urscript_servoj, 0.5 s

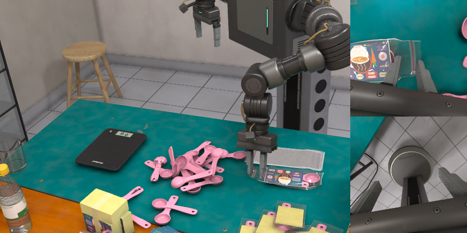R joints 128 8 -86 131 -70 33 -140, 313 -45 242, 0 0 -100, 0 -100 0, 110. L joints 111 56 -131 111 -66 -14 -14, 491 464 17, 20 19 -96, 42 -90 -9, 29. Torso joints 596. Camera 1261 1470 962, -39 -77 -50, -86 50 -9
servoj([2.2322, 0.1460, -1.5009, 2.2887, -1.2137, 0.5843, -2.4375]) # right
rq_move(0) # right
servoj([1.9293, 0.9828, -2.2781, 1.9429, -1.1552, -0.2370, -0.2406]) # left
rq_move(188) # left
set_torso([0.596])

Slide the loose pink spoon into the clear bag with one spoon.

servoj([2.2320, 0.1453, -1.5019, 2.2862, -1.2144, 0.5849, -2.4399]) # right
servoj([1.9263, 0.9922, -2.2805, 1.9381, -1.1498, -0.2402, -0.2544]) # left
